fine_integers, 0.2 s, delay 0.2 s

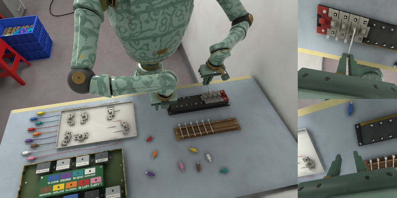R 379 -120 94, -7 1 -100, 28 96 -1, 34. L 342 168 83, 1 0 -100, -27 -96 -1, 8. Base. Camera 699 -335 769, -48 23 -84, 43 90 0
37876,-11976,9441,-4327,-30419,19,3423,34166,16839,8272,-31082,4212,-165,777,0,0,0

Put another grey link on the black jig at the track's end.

36820,-20727,9246,-15023,-26571,-615,3423,30107,16666,5241,-31090,4212,-47,0,7,2,0
